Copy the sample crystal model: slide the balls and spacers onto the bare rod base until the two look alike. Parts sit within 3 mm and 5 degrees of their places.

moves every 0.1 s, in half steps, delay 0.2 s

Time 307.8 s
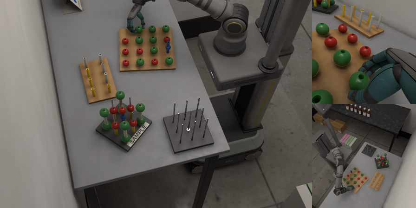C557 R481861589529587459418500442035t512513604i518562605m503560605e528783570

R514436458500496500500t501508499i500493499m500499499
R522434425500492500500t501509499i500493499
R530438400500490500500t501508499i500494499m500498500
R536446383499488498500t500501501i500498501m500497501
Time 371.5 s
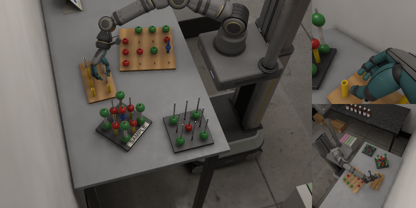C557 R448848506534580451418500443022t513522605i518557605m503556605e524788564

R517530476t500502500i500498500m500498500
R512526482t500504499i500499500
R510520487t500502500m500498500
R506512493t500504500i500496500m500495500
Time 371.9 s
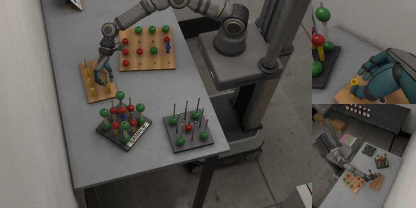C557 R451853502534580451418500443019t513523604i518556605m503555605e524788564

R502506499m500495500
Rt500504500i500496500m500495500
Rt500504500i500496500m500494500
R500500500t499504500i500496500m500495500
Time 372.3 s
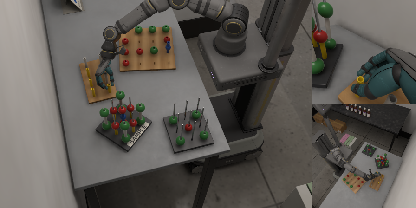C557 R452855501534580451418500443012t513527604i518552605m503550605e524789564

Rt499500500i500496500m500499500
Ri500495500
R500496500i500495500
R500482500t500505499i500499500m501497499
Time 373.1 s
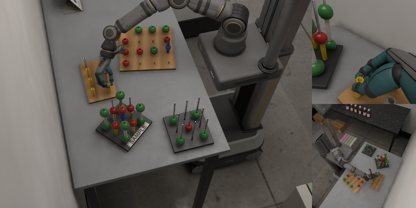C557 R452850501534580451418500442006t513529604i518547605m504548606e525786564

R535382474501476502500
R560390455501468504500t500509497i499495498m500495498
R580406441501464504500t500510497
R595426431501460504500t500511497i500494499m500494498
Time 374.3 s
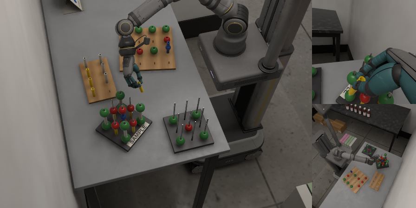C557 R491816473549584478463497407004t514530604i518547605m503548606e537765554

R614492419500462504500t500506498i500497499m500495497
R606494424498464505500
R596496433497470503500
R574496448499478503500t499507498
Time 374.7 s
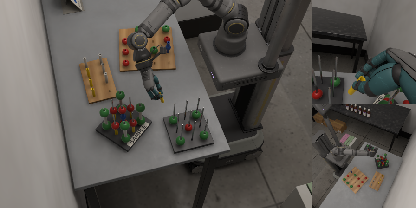C557 R510815459550586490486497401005t514530604i518547605m503548606e539763547

R554498462498486501500
R531498479500492500500
hold
hold
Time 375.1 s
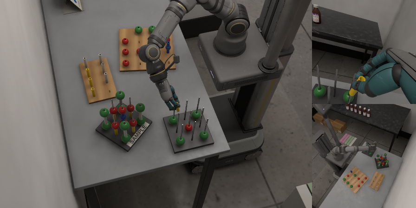C557 R523814450550586496499496400005t514530604i518547605m503547605e540763542

hold
hold
hold
hold
R497498503
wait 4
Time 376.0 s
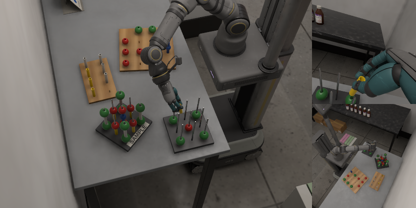C557 R524814450550586496500496400005t514530604i518547605m503547605e540763542

R501500502498498507500
R503498501496494512500t498507498
R503498501496492517500
R501498502496492519500
R501500502496494519500
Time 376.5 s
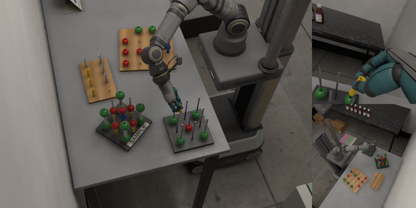C557 R524814450547588496502495400005t514530604i518547605m503547605e541762542

R501500502496494517500
R501506502498496511500
R501512502m501495498
R501518502t498508497i499496499
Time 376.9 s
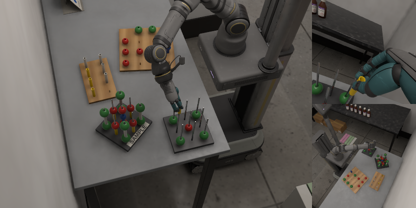C557 R524815450537593496506493400005t513530604i518547605m503548606e542761543

R499522503
R498528501
R498538501t499508497
R501550502
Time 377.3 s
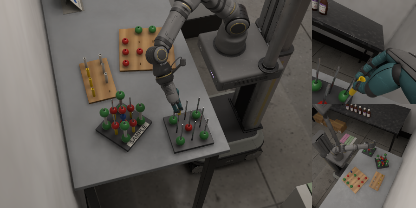C557 R524818450536593496507493400005t513530604i518547605m503548606e542761543

R499562503t500509497i500496498
R499576503m501494497
R499590503
R500598500
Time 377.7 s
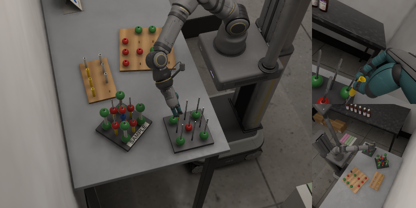C557 R524829450536593496507493400005t513530604i518546605m503548606e539764542

R500600500
R500590500t500510497
R501576502
R499558503
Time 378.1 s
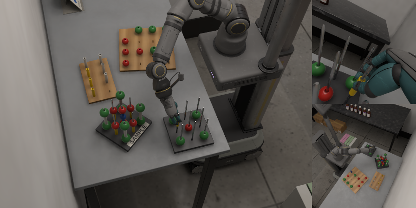C557 R524843450536593496507493400005t513530604i518546604m504548606e533771541

R499542503
hold
R500510500
hold
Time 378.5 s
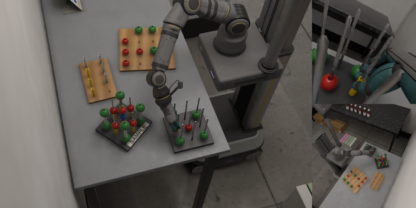C557 R524853450536593496507493400005t513530604i518546604m504548606e531776540

hold
hold
R499498503t500508498m500495498
R499494503t500503499i500499499m500498499
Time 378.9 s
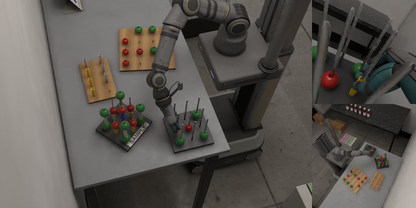C557 R524854450536593496507493400005t513530604i518546604m504548606e531776540

R499480503t500499500i500501500m500501500
R500462500t500499500i500501500
R500436500t500498500i500502500m500502500
R500410500t500498500i500503500m500502500
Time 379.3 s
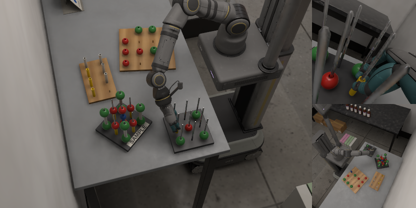C557 R524852450536593496507493400008t513528604i518548605m504549606e531774540

R499386503t500498500m500503500
R496374506499504503500
R479376519500512511500i500502501m500502500
R456390536500520517500
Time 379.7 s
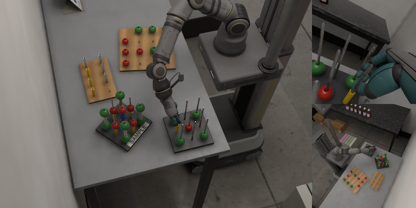C557 R523832450535594495506493400013t513526604i518550605m504552606e537766542

R432416557502526523500i500502500
R414440570504530526500t499498500i500503500m500502499
R401464577505534528500t499496500i500505500m500504499
R398478579505536530500
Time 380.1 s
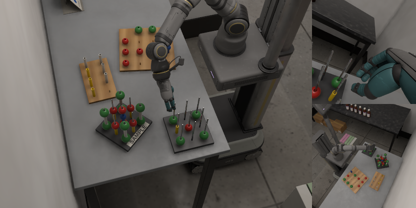C557 R513819457523597493493494400015t513526604i518553605m504553606e547756548

R398492579507536529500
R399498578510536531500t500499500
R402504574512536530500
R404508572513536529500
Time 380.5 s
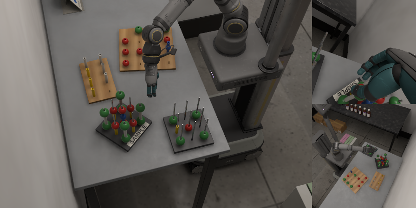C557 R496816471504600494474495404022t513522604i518557605m504557605e553752552

R405512571515536527500
R407516570515536527500
R407520569516536526500
R408524568517536528500
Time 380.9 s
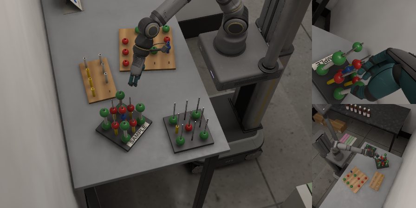C557 R479818483488599502454497411022t513522604i518557605m504557605e555751551

R408528566521534526500
R408530566520534524500
R406534567522536524500
R406540567522536524500
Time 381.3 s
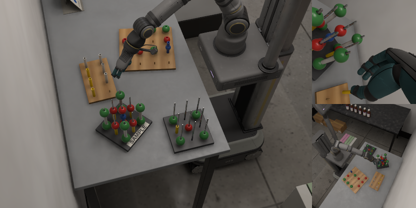C557 R463823495476596517438498422022t513522604i518557605m504557605e553752547

R404546567526536522500
R404552567525536520500
R403560566526534518500
R404566563526534518500
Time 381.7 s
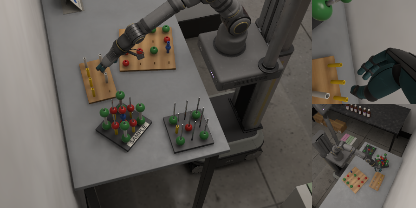C557 R447830508470589535422499437022t513522604i518557605m504557605e547759537

R415570557525530514500
R428570547522526513500
R449562535516518509500
R467550521511512506500
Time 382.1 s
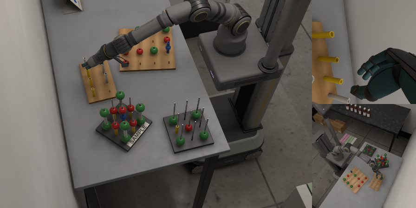C557 R431842519472580554411500454022t513522604i518557605m504557605e537773527

R483530511506508504500
R493514505503504503500
hold
hold
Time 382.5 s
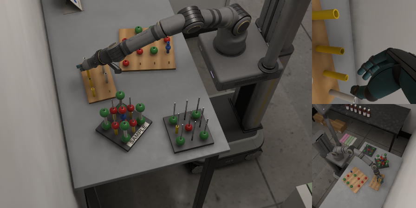C557 R428847521473577558409500458022t513522604i518557605m504557605e534781524

hold
R500512500
R500522500
R500534500
R500538500t500501500i499498500m500498500
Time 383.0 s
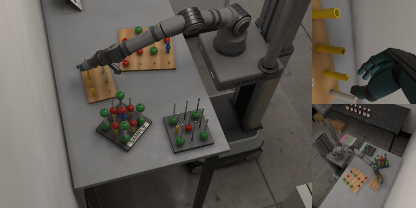C557 R428848521473577558409500458022t513522604i518557605m504557605e534782524

R500534500t500504499m500499500
R501526502t500502500m500499500
R499516503t500504500i500495500m500496500
hold
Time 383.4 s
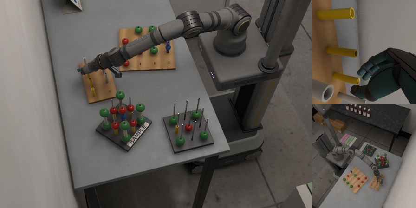C557 R428854521473577558409500458019t513524604i517555605m504556605e533785522

Rt500504500i500495500m500496500
Rt500504500i500495500m500496500
Rt500504500i500495500m500496500
Rt500499500i500499500m500496500
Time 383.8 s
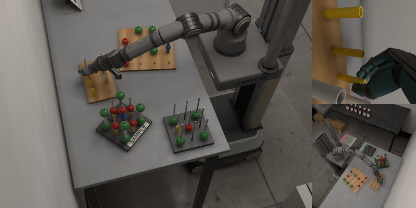C557 R427856521473577558409500458011t513527604i517551605m504552605e533786522

Rm500495500
R501498502t500504499i500496499m499500500
R501484502t501510497i500493498m500500499
R502464499t501511497
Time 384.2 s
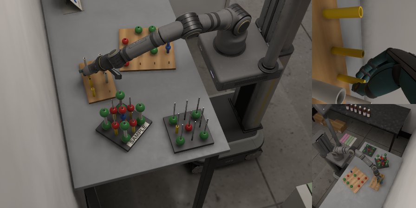C557 R427856521473577558409500458010t513526605i518549606m504548605e533786522

R509438495m500499499
R519418488t501508498m500498499
R544414470m500497499
R569416452497500499500i499494498
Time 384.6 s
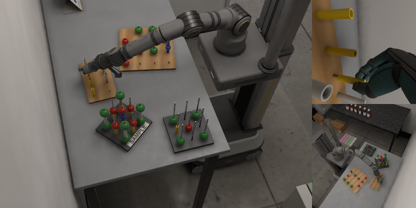C557 R429847520473577558409500457007t512529604i518548606m503549605e535780523

R589426437
R598434432496500500500t501509497i499493497
R601442429t501510497i499492497m500497499
R603448428496502500500t501511497e574446497
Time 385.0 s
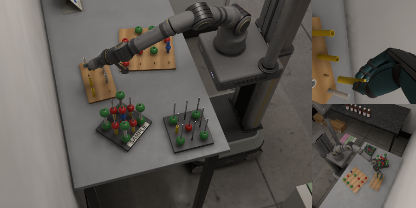C557 R440836512472577557410499457007t512529604i518548606m503549605e547768520

R605452427t502511497
R606454424497502497500
R608456424497500497500i500492497
R608458424
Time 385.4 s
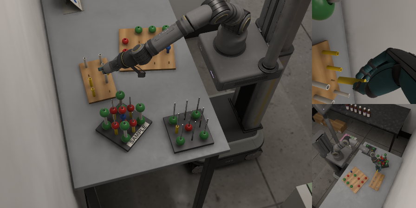C557 R459826498472579555410498457006t512530604i517547605m503549605e559759520

R608462424496500500500
R608464424496502500500
R610468423
R610470423497502499500
